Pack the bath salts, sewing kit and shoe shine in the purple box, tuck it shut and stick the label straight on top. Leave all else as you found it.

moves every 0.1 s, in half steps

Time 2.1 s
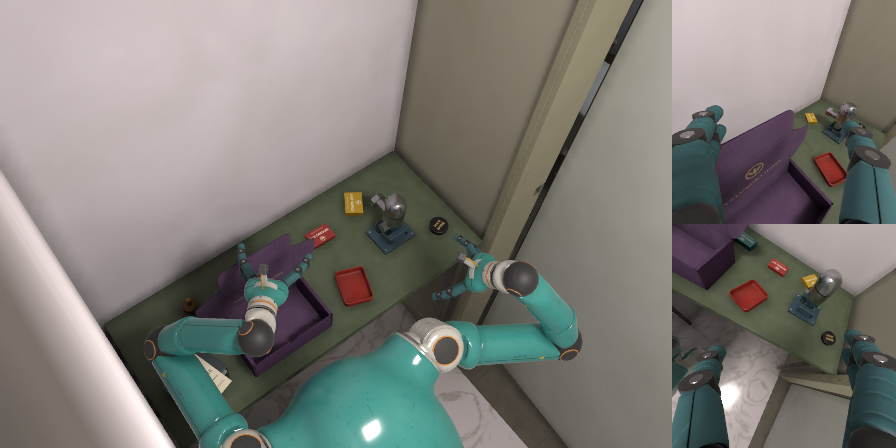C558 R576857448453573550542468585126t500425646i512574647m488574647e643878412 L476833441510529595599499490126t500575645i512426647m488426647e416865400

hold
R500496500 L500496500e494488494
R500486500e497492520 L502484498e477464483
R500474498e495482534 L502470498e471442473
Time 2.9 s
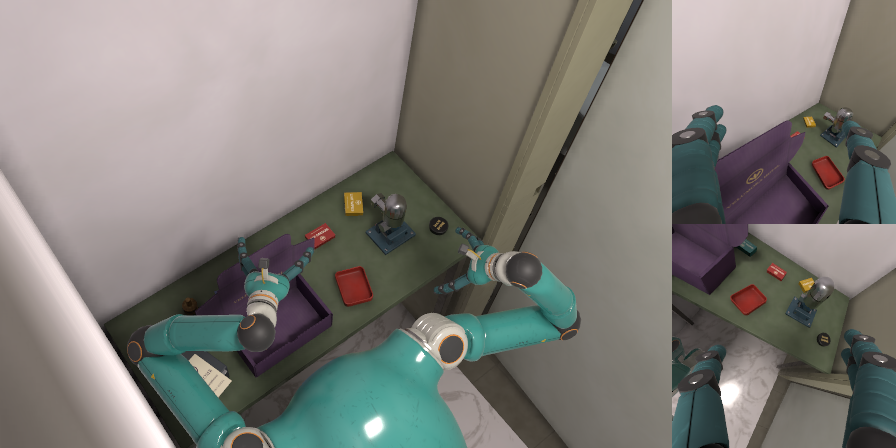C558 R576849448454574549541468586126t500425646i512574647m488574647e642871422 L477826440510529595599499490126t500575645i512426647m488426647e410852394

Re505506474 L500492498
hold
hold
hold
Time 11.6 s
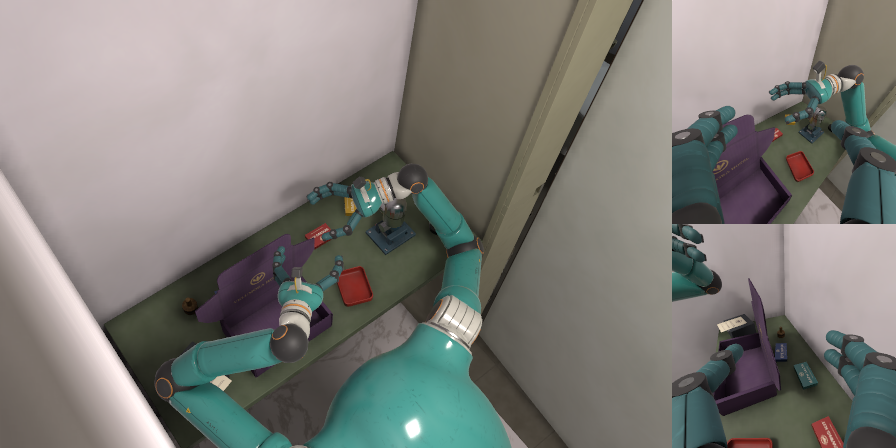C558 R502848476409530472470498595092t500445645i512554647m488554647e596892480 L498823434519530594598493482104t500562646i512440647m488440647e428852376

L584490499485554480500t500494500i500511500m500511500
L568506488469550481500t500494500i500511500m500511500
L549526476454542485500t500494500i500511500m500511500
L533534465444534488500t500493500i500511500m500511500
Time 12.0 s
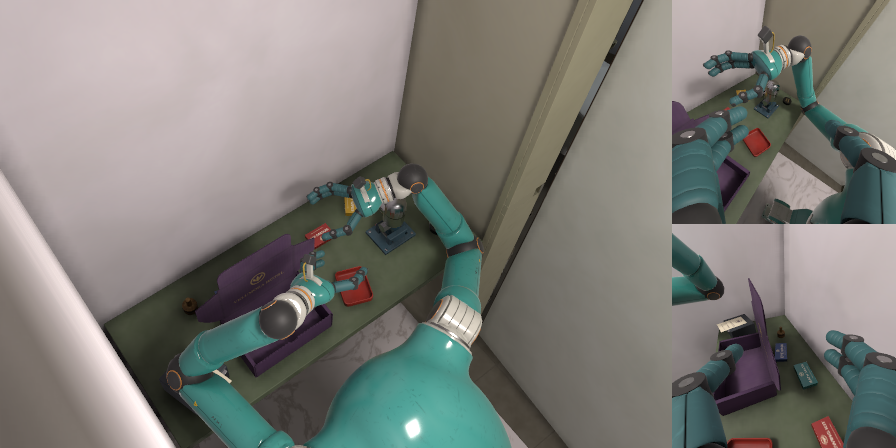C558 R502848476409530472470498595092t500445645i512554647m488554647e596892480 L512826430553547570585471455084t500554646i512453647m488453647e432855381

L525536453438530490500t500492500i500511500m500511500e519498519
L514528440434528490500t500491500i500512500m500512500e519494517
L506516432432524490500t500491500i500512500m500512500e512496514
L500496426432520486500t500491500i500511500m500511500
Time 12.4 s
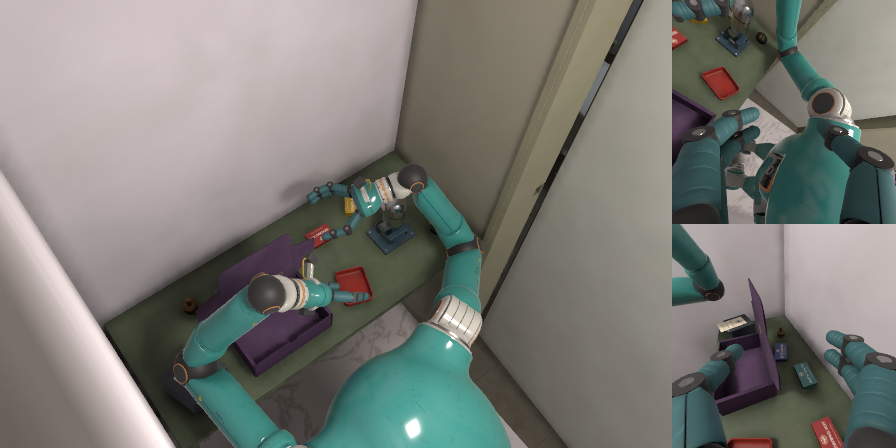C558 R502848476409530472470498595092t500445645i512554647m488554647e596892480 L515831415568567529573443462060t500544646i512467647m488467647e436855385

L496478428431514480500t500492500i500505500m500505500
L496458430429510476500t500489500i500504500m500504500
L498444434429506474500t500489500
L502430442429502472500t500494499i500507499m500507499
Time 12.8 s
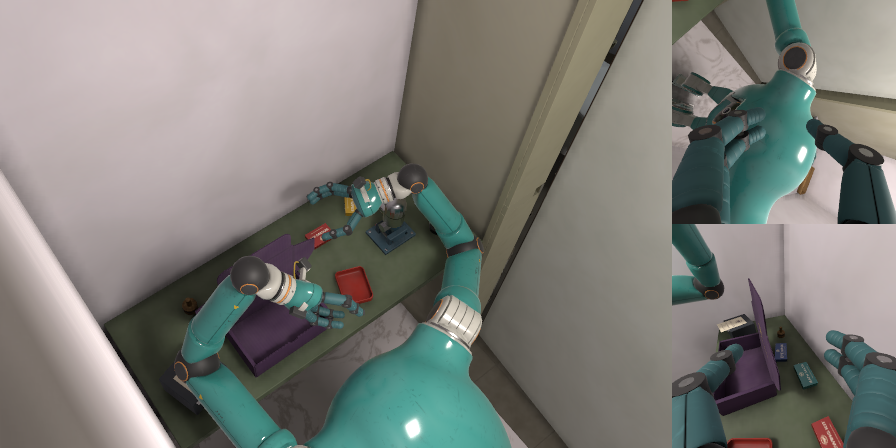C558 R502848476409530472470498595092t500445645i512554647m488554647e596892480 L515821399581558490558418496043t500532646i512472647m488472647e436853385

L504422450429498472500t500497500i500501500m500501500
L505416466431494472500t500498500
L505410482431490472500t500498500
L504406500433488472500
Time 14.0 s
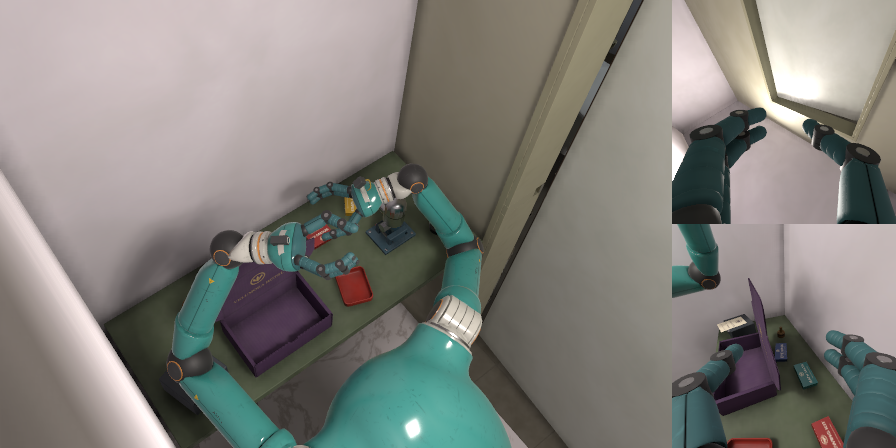C558 R502848476409530472470498595092t500445645i512554647m488554647e596892480 L513760408593464489506485599039t500529646i512473647m488473647e434844383

L468426551441500464500
L462428553443504462500
L456432553443508460500
L450440556445510458500
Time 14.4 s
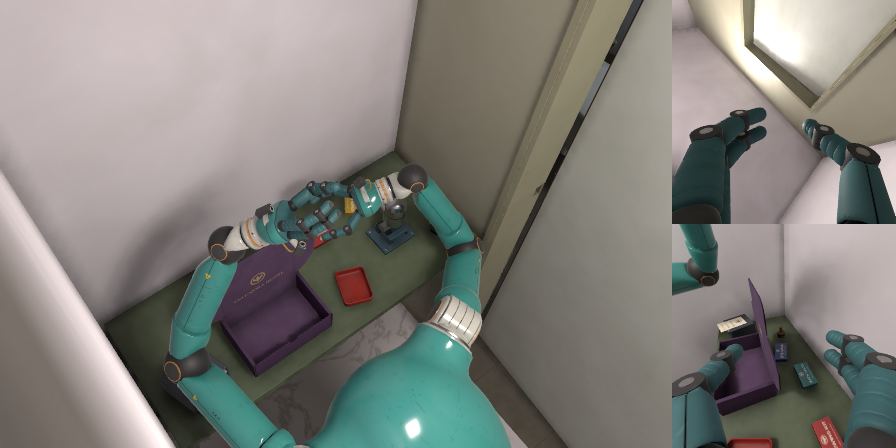C558 R502848476409530472470498595092t500445645i512554647m488554647e596892480 L504744421578438507512526596039t500529646i512473647m488473647e433842382

L444446556444512454500
L442454558446516452500
L438460560446518452500
L436470562448520452500
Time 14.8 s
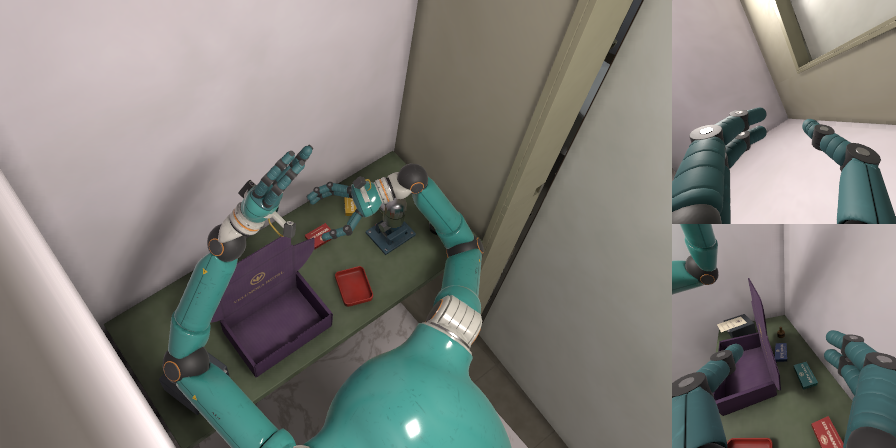C558 R502848476409530472470498595092t500445645i512554647m488554647e596892480 L490733434555421528538554575039t500529646i512473647m488473647e433841381

L436478562450522450500
L440488562450524448500
L442498562450524448500
L446508560452526447500
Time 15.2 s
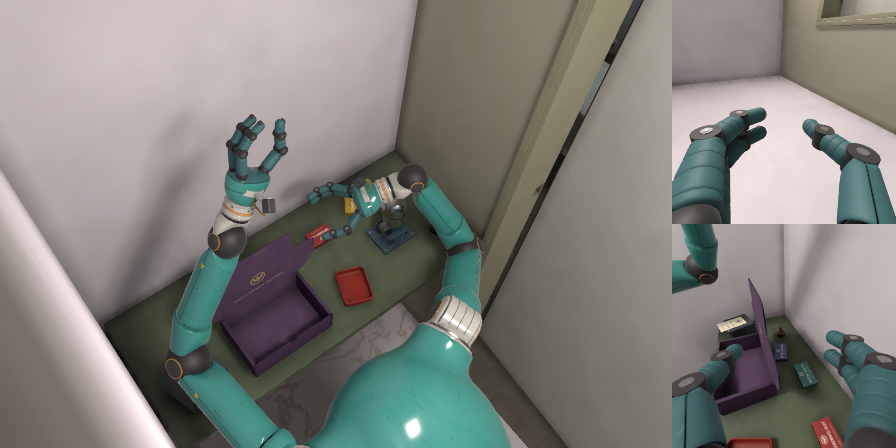C558 R502848476409530472470498595092t500445645i512554647m488554647e596892480 L476732448531420551571555544039t500529646i512473647m488473647e434840382

L450518562454526447500e506500506
L456528561454526447500e506498506
L462534557454528449500e506500506
L472544557454528449500e508504508
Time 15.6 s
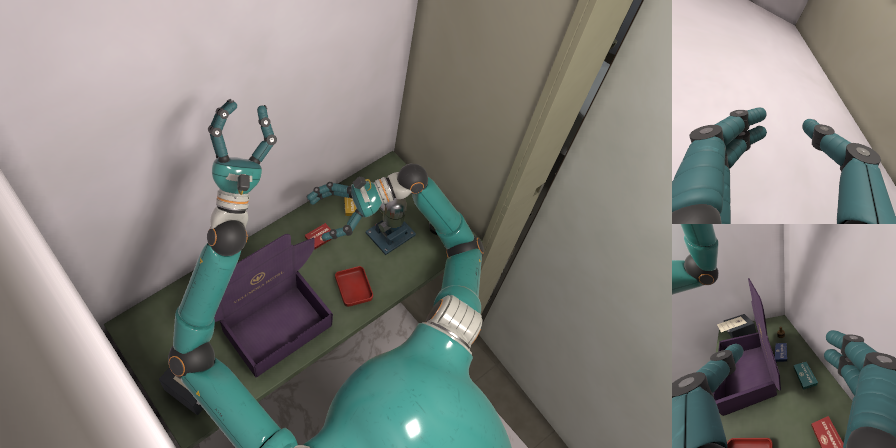C558 R502848476409530472470498595092t500445645i512554647m488554647e596892480 L466739462514433573595531510039t500529646i512473647m488473647e435840384

L480550553454526449500e510502510
L489550544459524455500e512504512
L495548536465520463500e508504508
L499536526473514475500e506500506
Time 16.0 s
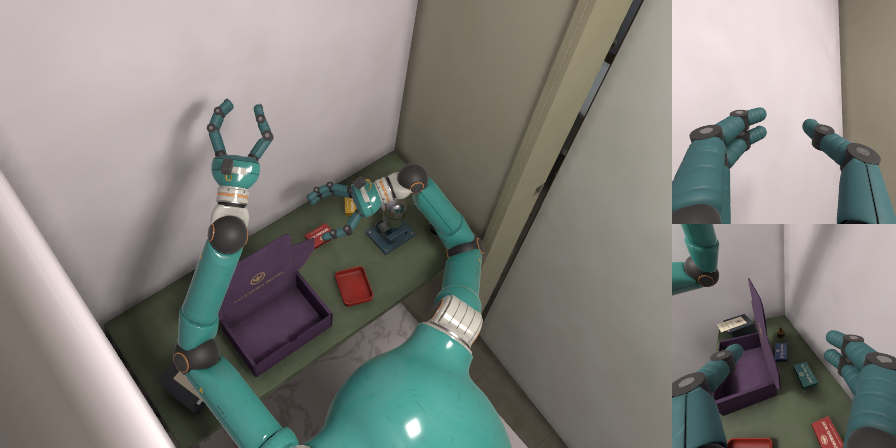C558 R502848476409530472470498595092t500445645i512554647m488554647e596892479 L464750472510453588599499489039t500529646i512473647m488473647e438841386

L501524516481510485500
L500510508492504492500
L500502502498500496500
L500500500
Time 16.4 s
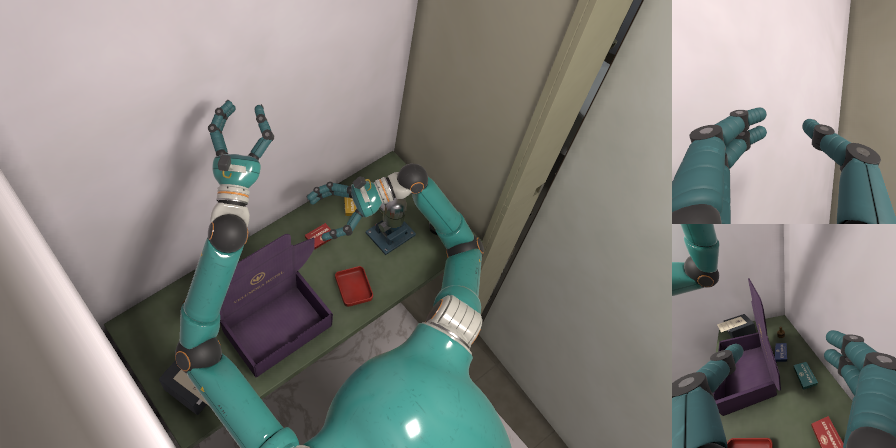C558 R502847476409530472470498595092t500445645i512554647m488554647e596892480 L464752473510457590599493486039t500529646i512473647m488473647e439841387

hold
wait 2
B496501500
B484503500
B468505501
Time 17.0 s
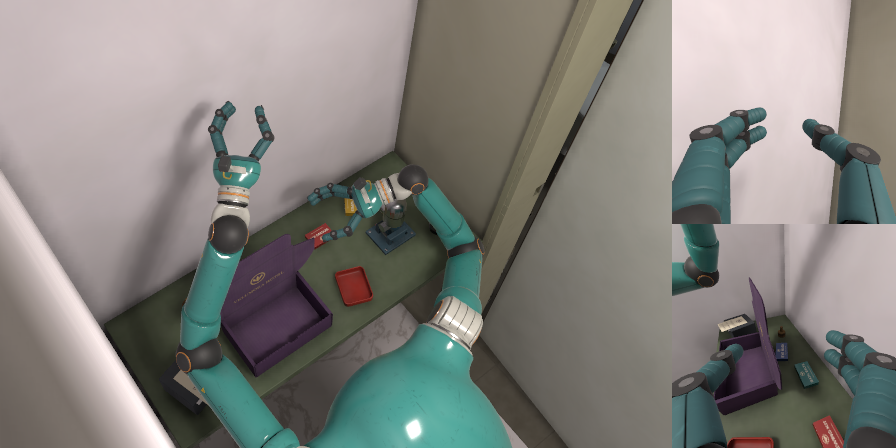C558 R502848475409530472470498595092t500445645i512554647m488554647e597892477 L465753473510458590599493486039t500529646i512473647m488473647e440841385

B457507501
B455508501
B463507501
B478504501
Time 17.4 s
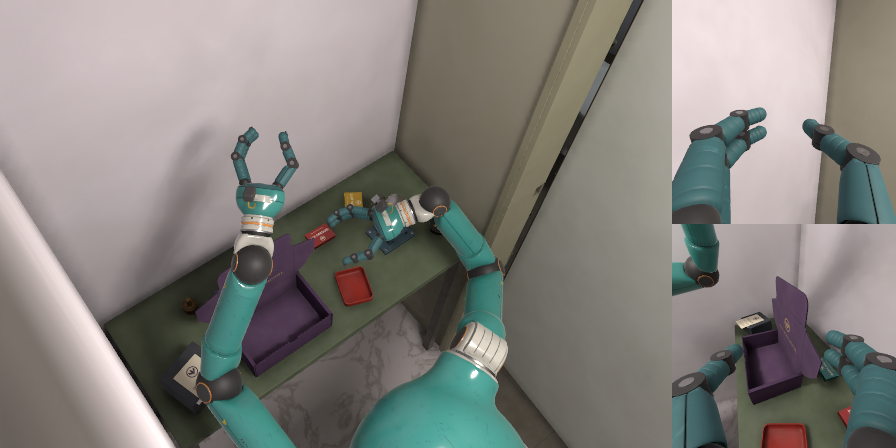C558 R515847458409530472470497595092t500445645i512554647m488554647e608892463 L477751455509457590599493486039t500529646i512473647m488473647e451841370

hold
hold
hold
hold
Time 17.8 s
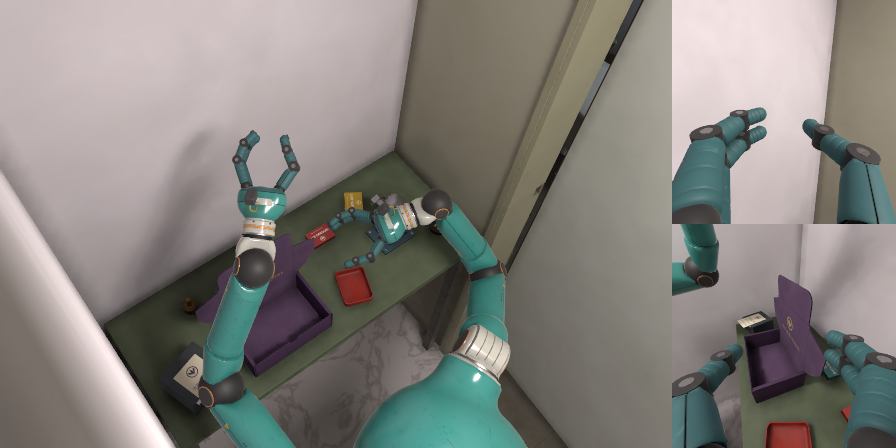C558 R514848459409530472470498595092t500445645i512554647m488554647e609892462 L477752456509458590599493487039t500529646i512473647m488473647e452841368

hold
hold
hold
hold
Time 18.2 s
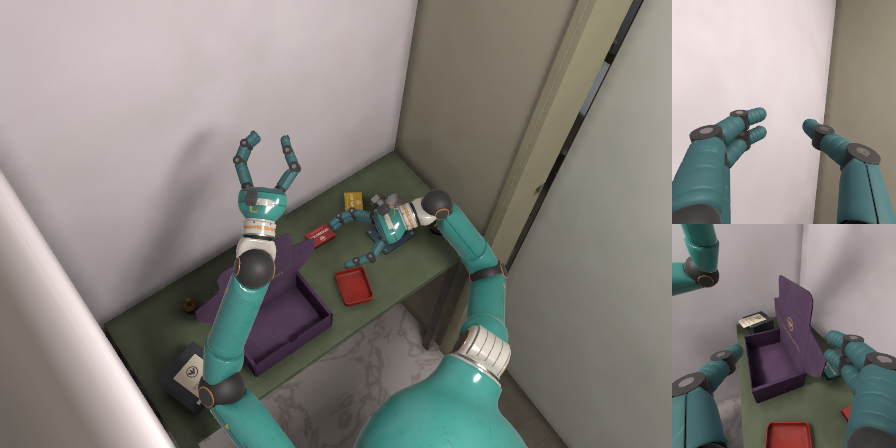C558 R515848458409530472470498595092t500445645i512554647m488554647e609892462 L477752455509457590599493486039t500529646i512473647m488473647e452841368

hold
R497516520504492502500t500498500i500502500m500502500 L498518500500492496500
R491534544510482504500 L494540500498482492500
R484546563514476504500 L490558502496474488500
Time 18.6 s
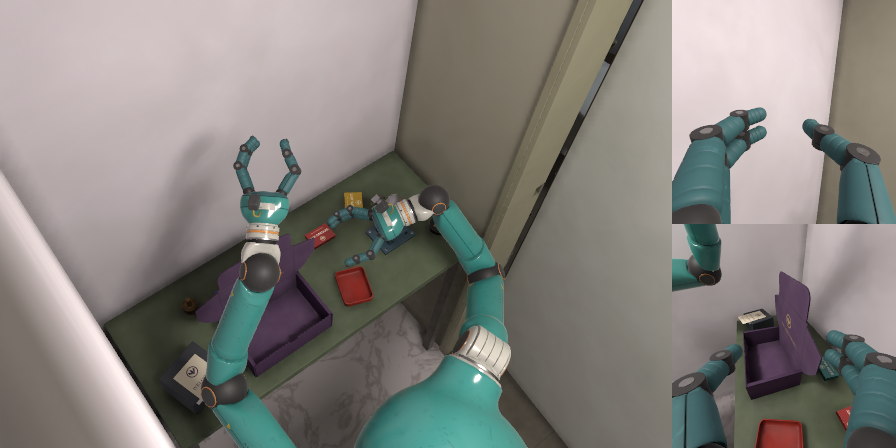C558 R514851462410530467464494593094t500444646i512555647m488555647e607893461 L476756455502458591599490493039t500529646i512473647m488473647e454846370

R478550573518472501500 L488564500494470486500
R470546571524474495500 L486566494487470484500e518536513
R464538565526478489500 L482564493480474487500
R458530557527484483500 L480556489472480489500
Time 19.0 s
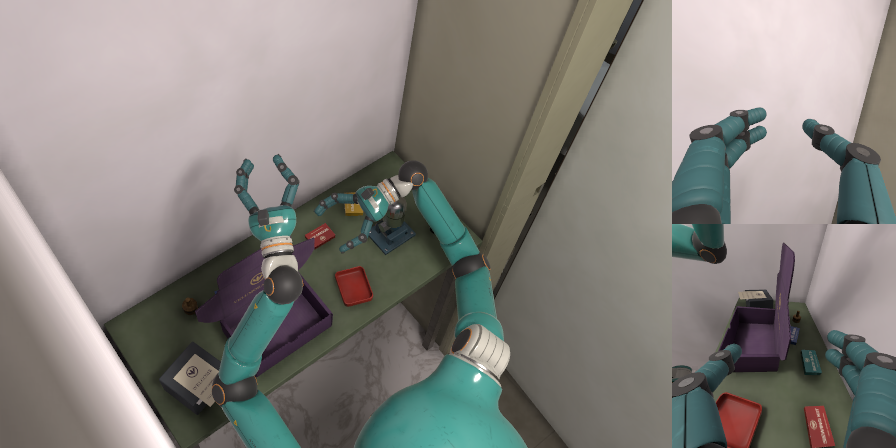C558 R508861478419538455445482582095t500443646i512555647m488555647e596888466 L473771454479467592597480516039t500529646i512473647m488473647e457854373

R453522548529488479500 L478550489468488491500
R449516540529492475500 L478542487466494493500
R443514532527496473500 L474542489464498493500
R435518522525498473500 L470540489464502495500
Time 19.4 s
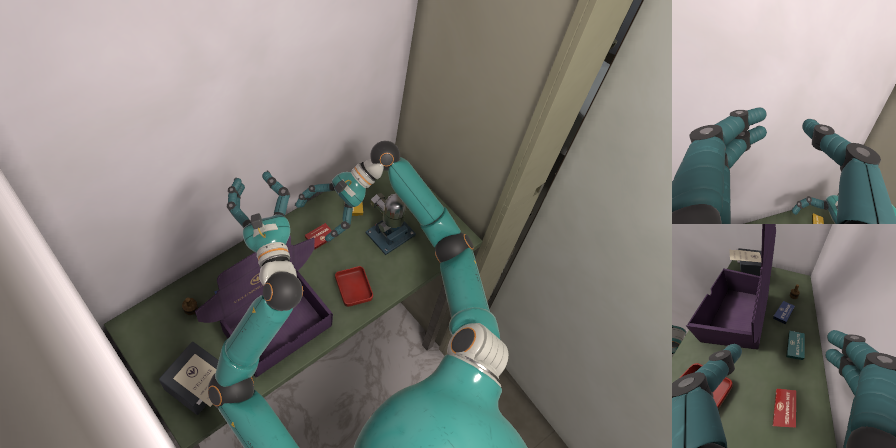C558 R499865486430557457436477574095t500443646i512555647m488555647e583875472 L468780452472489595595480526039t500529646i512473647m488473647e455851371

R426524514523502471500 L468540489464504497500
R416534501517506473500 L466540487464510497500
R412544487509510476500 L462544489464514499500
R415556475501516482500 L458546489466516501500e473490475
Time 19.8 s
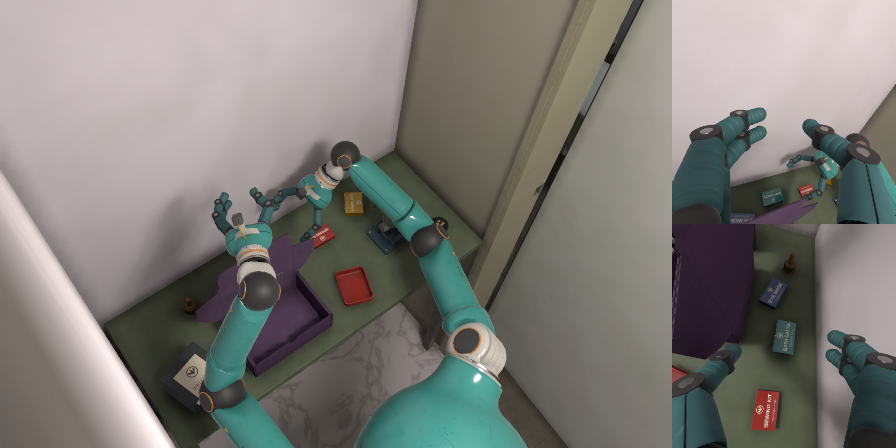C558 R480874488445577468433482572095t500443646i512555647m488555647e566867471 L460791449478519596596486525039t500529646i512473647m488473647e451848368

R425562470496520492500 L456548491468518503500e475494477
R443568472492518498500 L456550493470520503500e475498475
R457568477492516502500 L456552493472522505500e479500479
R474554485494510504500 L452552494472524507500e481500479
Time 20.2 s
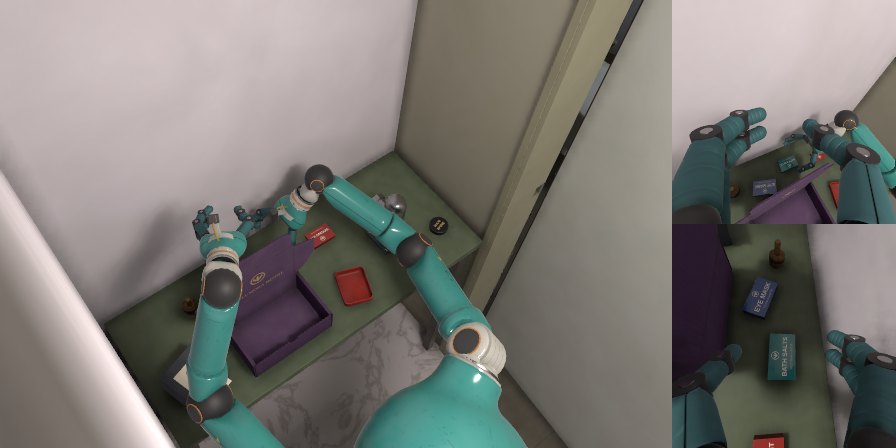C558 R467888482444578472443488581095t500443645i512555647m488555647e560874467 L450803447491540591599493512039t500529646i512473647m488473647e446847363

R488546490496506502500 L452554494474524507500
R494532496 L458548495478520505500
R498522498 L466540497482516505500
R500514500 L474532497486514504500
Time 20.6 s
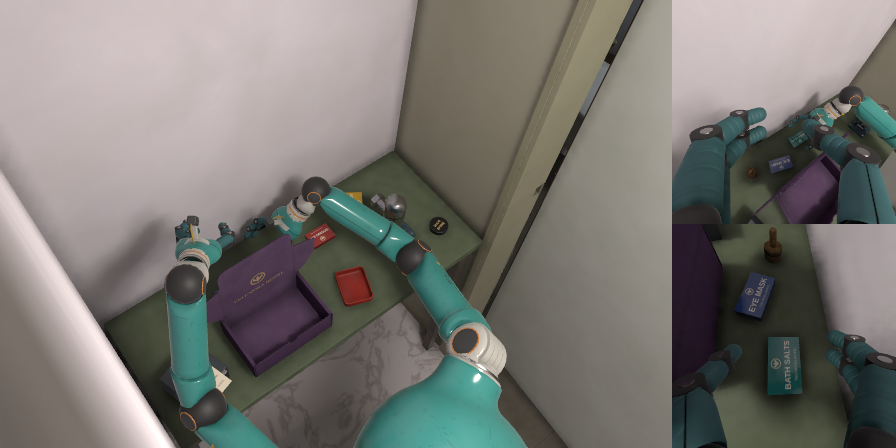C558 R465896481442577472445489583095t500443646i512555647m488555647e560879466 L441814446503555583600498497039t500529646i512473647m488473647e443847359

L482522497490510504500
L490510498494504502500
hold
hold
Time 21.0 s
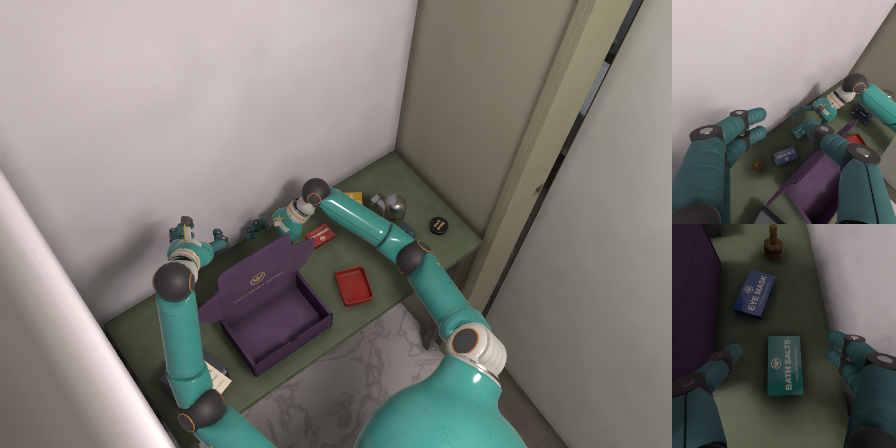C558 R465897481442577472445489583095t500443645i512555647m488555647e560879466 L439817445506559580600500493039t500529646i512473647m488473647e442846359

L500502500
R500502500t500506500i500496500m500496500
R502514504t500513500i500488500m500488500
R504528508i500488500m500488500
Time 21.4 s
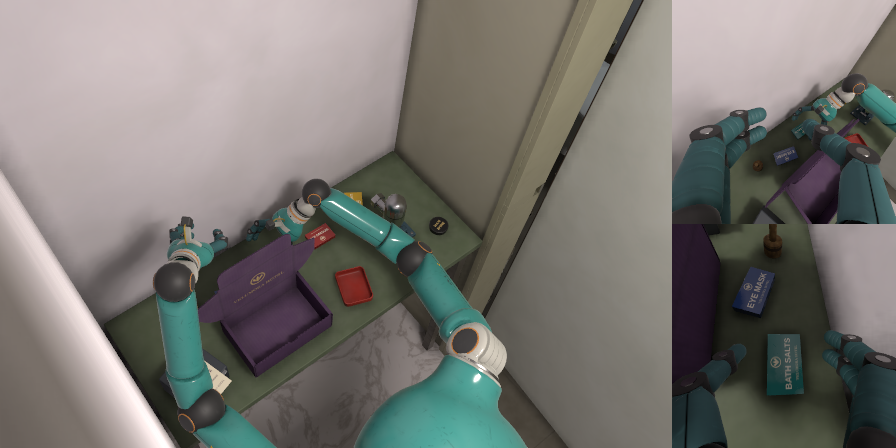C558 R465898481442577472445488583086t500448646i512552647m488552647e560880466 L439817445506559580600500493039t500529646i512473647m488473647e442846359

R506536510t500508500i500488500m500488500
R504538508t500504500i500488500m500488500
R502534504t500503500i500488500m500488500
R500528500t500505500i500488500m500488500
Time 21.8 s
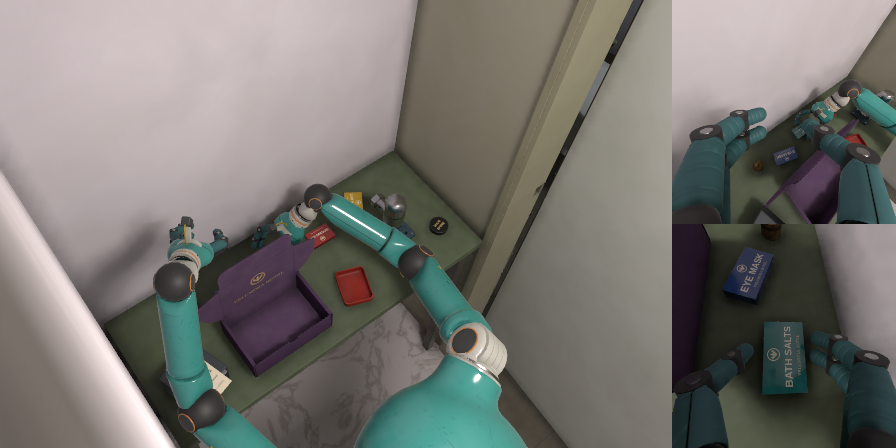C558 R466906483442577472445489583061t500457646i512535647m488535647e562883465 L439817445506559580600500493039t500529646i512473647m488473647e442846359

R500522498t500509500i500488500m500488500
R500516500t500512500i500495500m500495500
R500510500t500512500i500495500m500495500
R500506500t500504499i500497499m500496499
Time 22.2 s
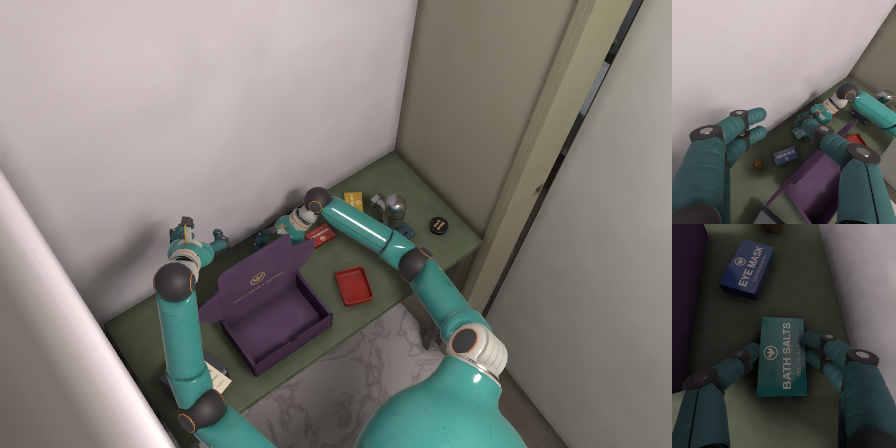C558 R466909483442577472445489583045t500466646i512527647m488529647e562885464 L439817445506559580600500493039t500529646i512473647m488473647e442846359

Rt500512496i500489497m500486496
Rt500522493i500482494m500478493
Rt500526492i500481494m500476493
Rt500528491i500479493m500476492
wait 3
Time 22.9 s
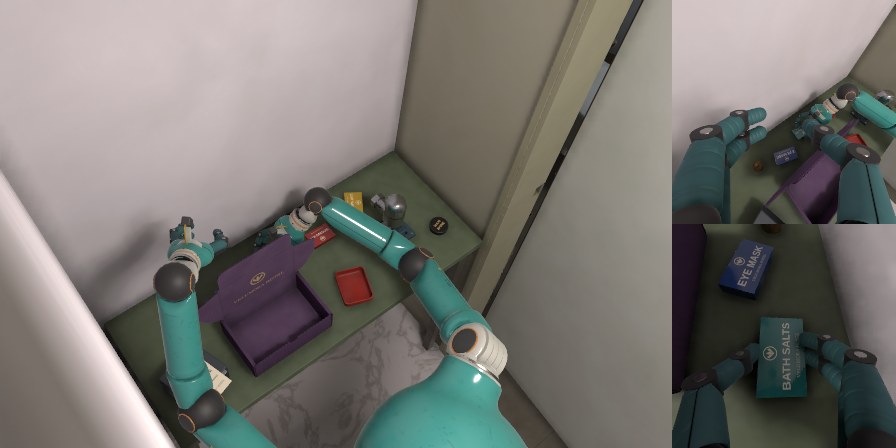C558 R466909483442576472445488583041t500467645i512524646m488527646e562885464 L439817445506559580600500493039t500529646i512473647m488473647e442846359

R500500500500500500500 L500494500
R500486502e498488494 L502482500e506482502
R500466502e494472490 L502464498500500502500e510468502
R498446500502500502500e492458490 L504450496e512454502
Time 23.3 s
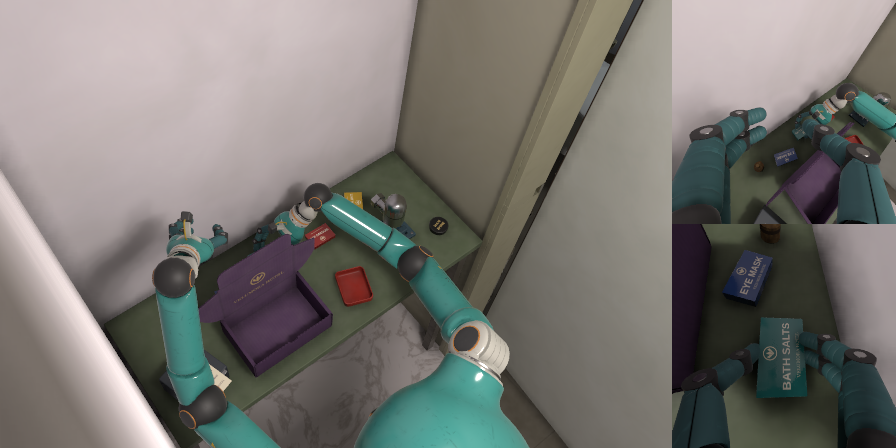C558 R466903483441576473445488583041t500467645i512524646m488527646e561882463 L439811445505559581600501493039t500529646i512473647m488473647e444842359

R500444500e494456490 L502446498500500500500e514448500
R500448500e494452490 L502450498502500500500e512450498
R500456500e496452488 L502456498e512456494
R498456500502500500500e496452486 L502458498500500502500e512454494
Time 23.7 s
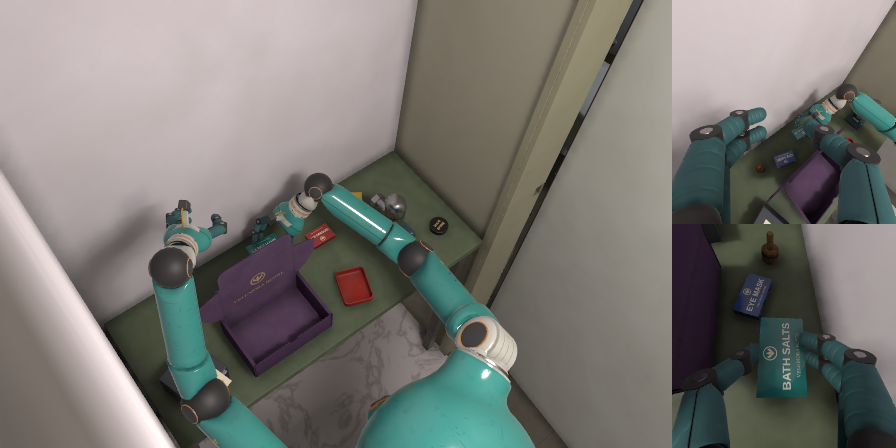C558 R466893483441576473445487583041t500467645i512524646m488527646e560872461 L440801444506558581600501493039t500529646i512473647m488473647e446831359

R500456500e496450486 L502458498e514452494
R500458500e497448484 L502458500e516452491
R500460500e495446482 L500460500e516454489
R500462500e495446480 L500462500e518454489
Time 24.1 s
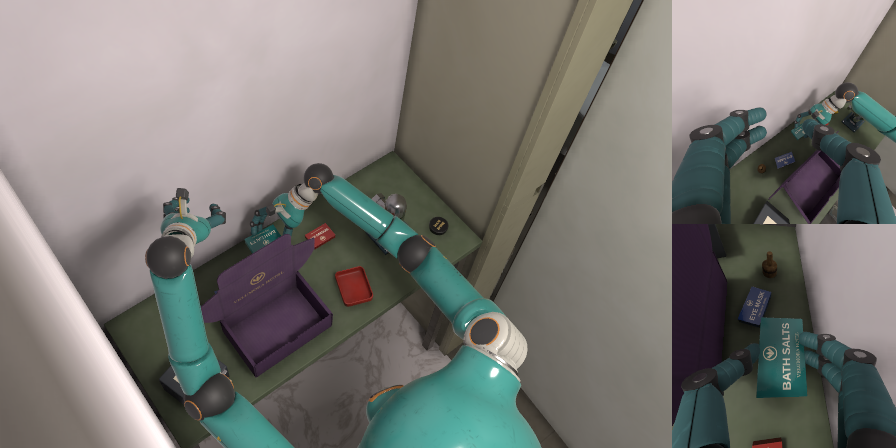C558 R466882483441576473445486583041t500467645i512524646m488527646e559860458 L440790444505558581600502492039t500529646i512473647m488473647e450819357

R500468500e493448476 L498468500e520458487
R500472500e491444472 L498472502e524456487
R500482498e487440466 L496482504500500498500e528460485
R502502500498500498500e485448466 L492502506e526474487
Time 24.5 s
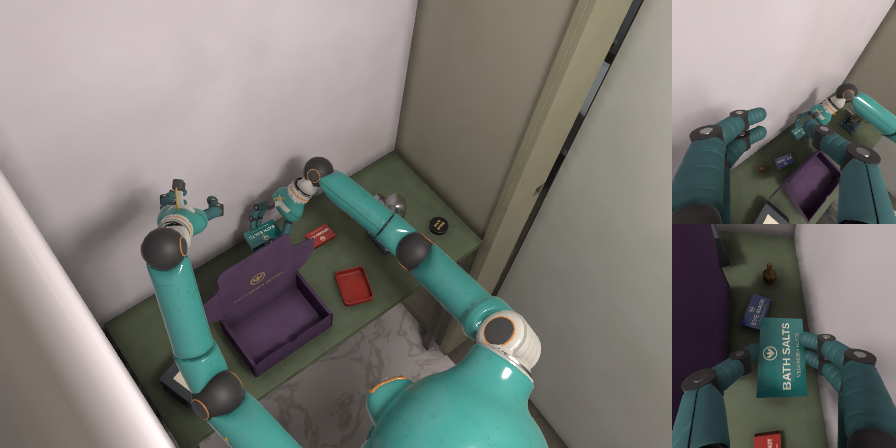C558 R466877483441576473445487583041t500467645i512524646m488527646e557847452 L440785445506558581600501492039t500529646i512473647m488473647e455809354

R502518498498502496500e487476480 L492518506498500498500e514494496
Re496502494 L494518504e502506502
hold
hold
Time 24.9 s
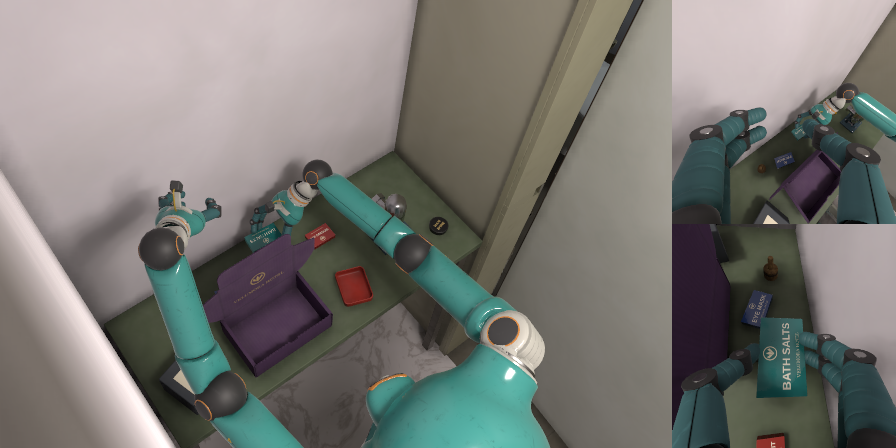C558 R466880483442577473446489583041t500467645i512524646m488527646e555845449 L438788446506559580600500492039t500529646i512473647m488473647e457809354

hold
R528504509500498500500
R557514518
R579520523 L500498502
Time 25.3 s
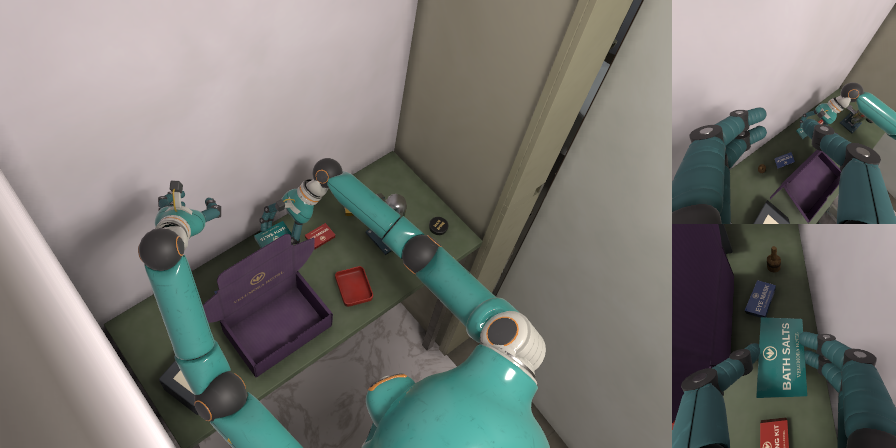C558 R474882485442577472445488583041t500467645i512524646m488527646e560848451 L438788445506559580600500492039t500529646i512473647m488473647e457809353

R591520521502498498500
R600522513
R600522501
R600518483500498500500
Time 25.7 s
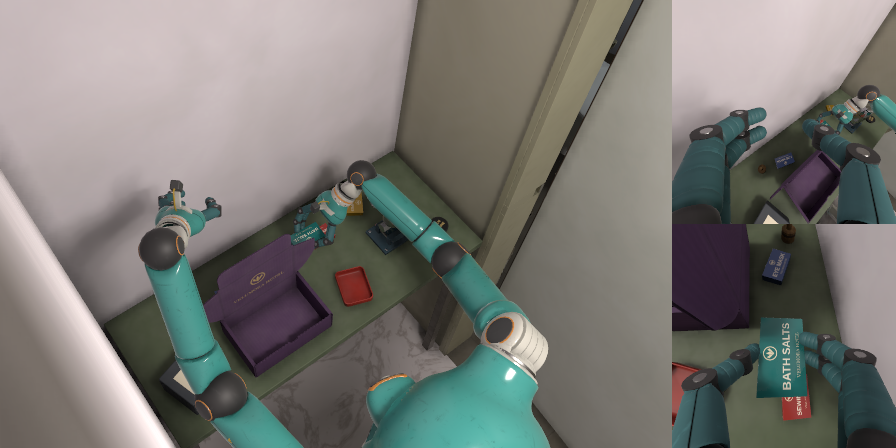C558 R494886487443578473445488582041t500467645i512524646m488527646e579859453 L438787445506559580600500492039t500529646i512473647m488473647e457809354

R593512463
R578506443498498502500
R556498430
R528490423498498502500
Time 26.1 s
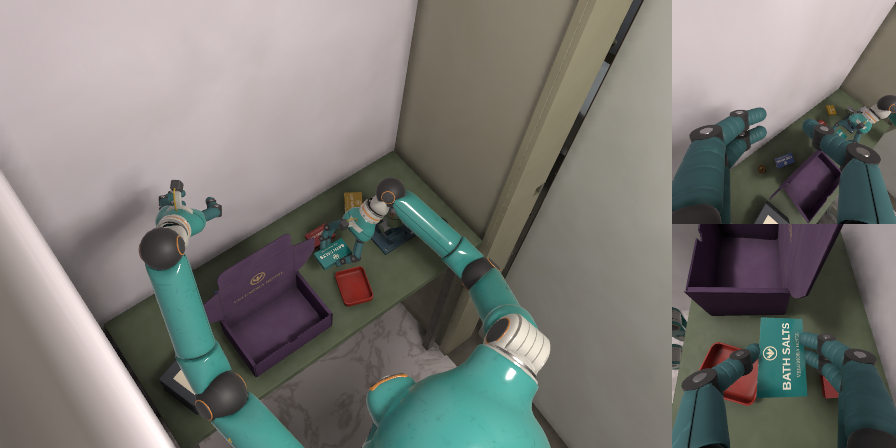C558 R511888474443578473444487582041t500467645i512524646m488527646e598869449 L439787445506559580600500492039t500529646i512473647m488473647e457809354

R501484418496498502500
R471482415496496502500
R449480416
R433482420498496502500
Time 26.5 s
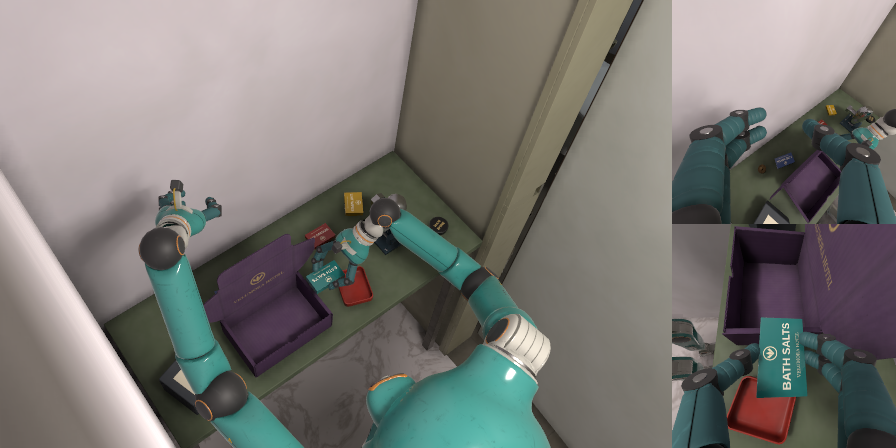C558 R504884455443576471443488581041t500467645i512524646m488527646e598874445 L439787445506559580600500492039t500529646i512473647m488473647e457809354

R426488426
R422496434500496500500
R420500441
R431502454500498500500
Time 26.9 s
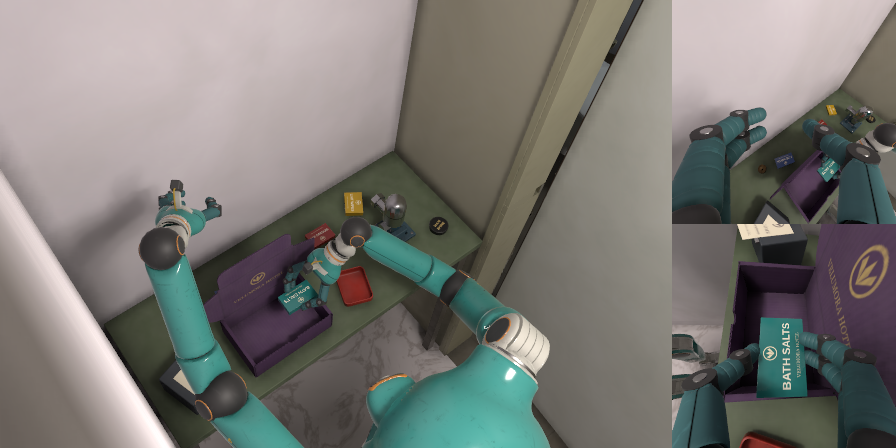C558 R487884441443576469441488579041t500467645i512524646m488527646e584875442 L438787445506559580600500492039t500529646i512473647m488473647e457809354

R445504464
R461502473500498500500
R473502483
R486500492
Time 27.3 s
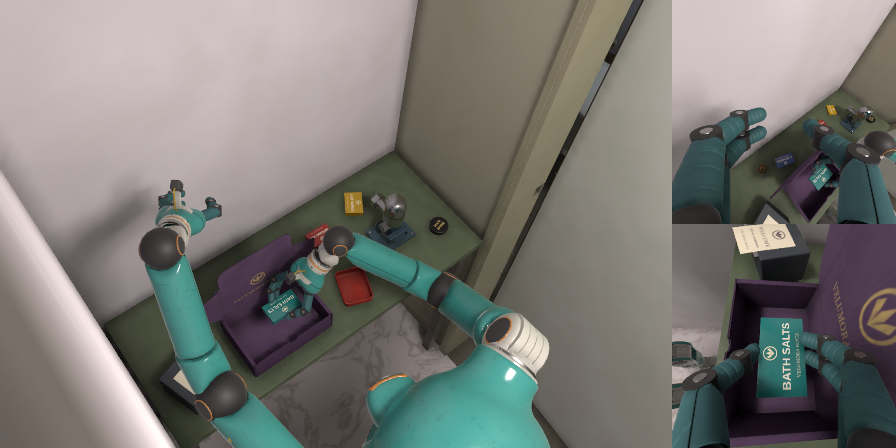C558 R479884437444577469440488579041t500467645i512524646m488527646e576874441 L439787445506559580600500492039t500529646i512473647m488473647e457809354

hold
hold
hold
R500520508
R500544514
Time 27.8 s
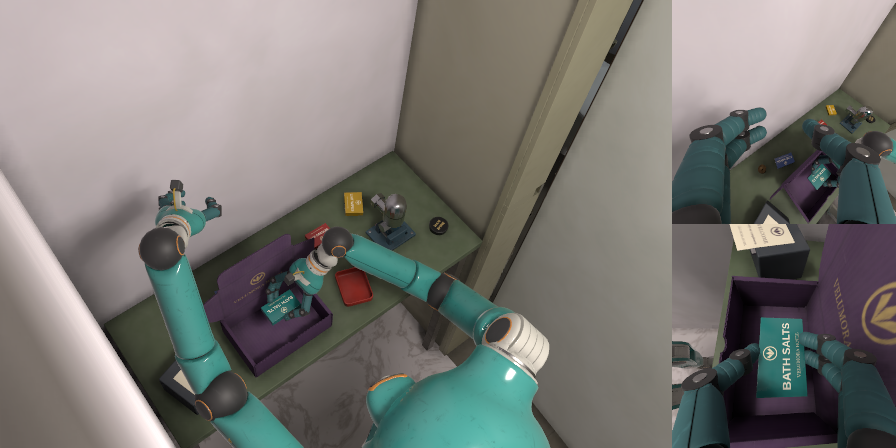C558 R479888438444577469440488579041t500467645i512524646m488527646e576874440 L439787445506559580600500492039t500529646i512473647m488473647e457809354

R500558512
R500562506
R500558500
R500552500
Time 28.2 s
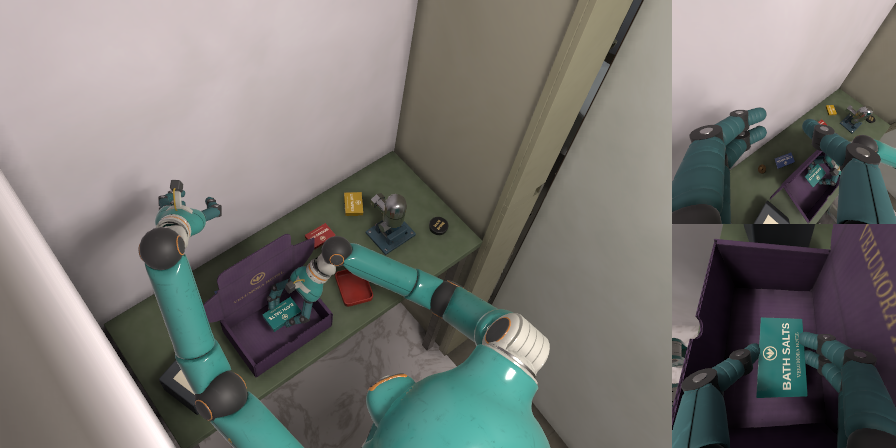C558 R479901439444576468440488579041t500467645i512524646m488527646e579879437 L439787445506559580600500492039t500529646i512473647m488473647e457809354

R500542500
R500532500
R500520500
R500514500
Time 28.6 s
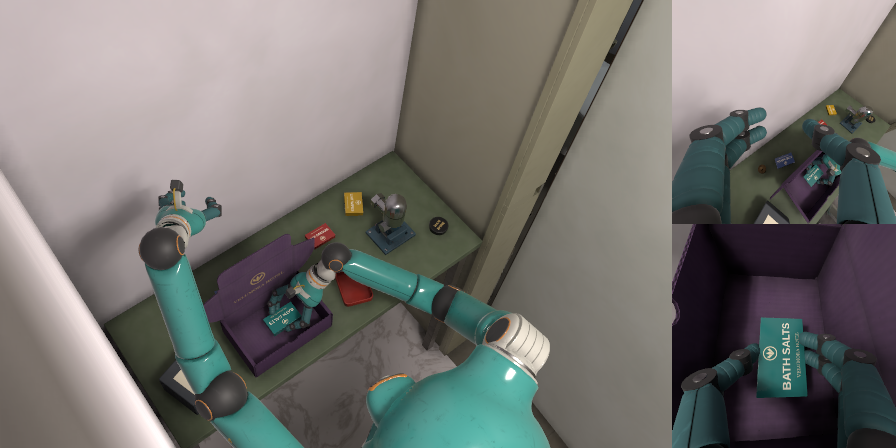C558 R479907439444576469440488579041t500467645i512524646m488527646e580881435 L439787445506559580600500492039t500529646i512473647m488473647e457809354

hold
R500502500
hold
R500500500
Rt500520495i500483495m500482495
R500498500t500507499i500494499m500494499
R500496500t500499500i500501500m500501500
Rt500498500i500502500m500502500
